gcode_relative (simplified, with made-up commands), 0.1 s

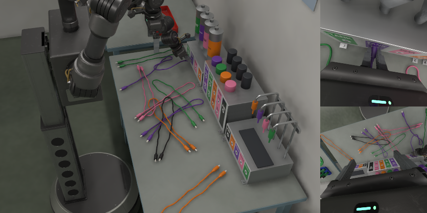R 374 -98 507, 0 0 -100, 0 100 0, 110. L 668 313 55, 57 1 -82, 1 -100 0, 15. Base. Camera 116 -1380 1420, 15 69 -70, 97 -22 -1

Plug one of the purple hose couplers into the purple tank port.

T2 G91 G1 X0.3 Y-0.4 Z0.0 A0.0 B0.0 C0.0 S29.8
